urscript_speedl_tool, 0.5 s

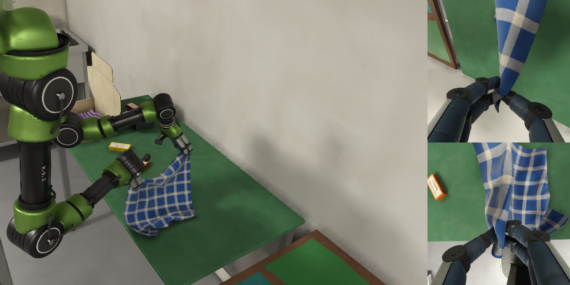R -213 899 1146, 15 91 38, 57 23 -79, 0, tips 0 -5 145, 12 4 147, -12 4 146. L -36 849 1299, 57 82 -8, -53 44 72, 0, tips 0 2 145, 12 -5 147, -12 -2 147. Base. Camera 1071, 4 52 85, 100 -9 0

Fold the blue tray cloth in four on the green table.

speedl(in_tool([-0.020, -0.038, 0.057, -0.10, -0.11, -0.04]), a=5) # right
rq_move(255) # right
set_thumb([0.000, 0.000, 0.000]) # right
set_index([0.000, 0.000, 0.000]) # right
set_middle([0.000, 0.000, 0.000]) # right
speedl(in_tool([0.010, 0.069, 0.018, 0.09, 0.12, -0.05]), a=5) # left
rq_move(255) # left
set_thumb([0.000, 0.000, 0.000]) # left
set_index([0.000, 0.000, 0.000]) # left
set_middle([0.000, 0.000, 0.000]) # left
set_base([0.000, 0.000, 0.000])
